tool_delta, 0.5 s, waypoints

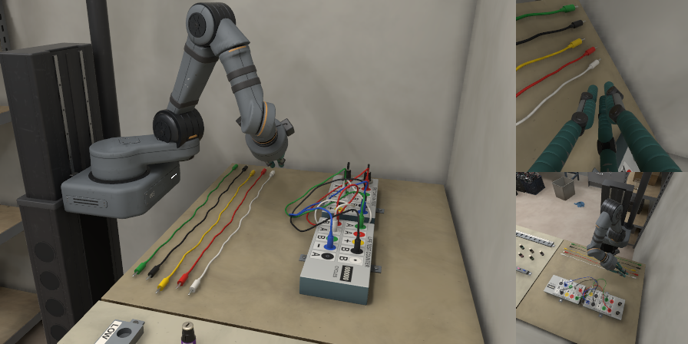R 55 441 1218, 18 62 76, -3 -77 64, 14. Base. Camera 1340, 0 36 93, 100 -1 0

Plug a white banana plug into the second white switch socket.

R530495546484495522500 B500500500
